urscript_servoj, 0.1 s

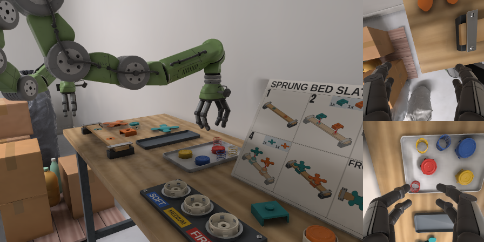R joints 15 17 48 40 130 134 -51, 582 -332 91, -1 0 -100, -97 24 1, 53, tips 19 -34 147, 18 34 146, -18 35 147, -18 -34 146. L joints 32 -26 66 77 112 158 142, 379 379 88, 0 0 -100, -47 -88 0, 126, tips 18 74 147, 18 -74 147, -18 -74 147, -18 74 147. Torso joints 710. Base. Camera -193 -935 347, 69 68 -24, 69 -72 -3
servoj([0.2598, 0.2932, 0.8420, 0.7061, 2.2637, 2.3458, -0.8893]) # right
rq_move(148) # right
set_thumb([0.019, -0.034, 0.147]) # right
set_index([0.018, 0.034, 0.146]) # right
set_middle([-0.018, 0.035, 0.147]) # right
set_ring([-0.018, -0.034, 0.146]) # right
servoj([0.5502, -0.4615, 1.1437, 1.3454, 1.9509, 2.7499, 2.4857]) # left
rq_move(0) # left
set_thumb([0.018, 0.074, 0.147]) # left
set_index([0.018, -0.074, 0.147]) # left
set_middle([-0.018, -0.074, 0.147]) # left
set_ring([-0.018, 0.074, 0.147]) # left
set_torso([0.710])
set_base([0.000, 0.000, 0.0000])

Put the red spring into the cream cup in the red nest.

servoj([0.2262, 0.4045, 0.7044, 0.6824, 2.3368, 2.2431, -0.7858]) # right
rq_move(147) # right
set_index([0.018, 0.035, 0.146]) # right
set_ring([-0.018, -0.034, 0.147]) # right
servoj([0.5511, -0.4637, 1.1456, 1.3459, 1.9506, 2.7508, 2.4843]) # left
set_base([0.000, 0.000, 0.0001])
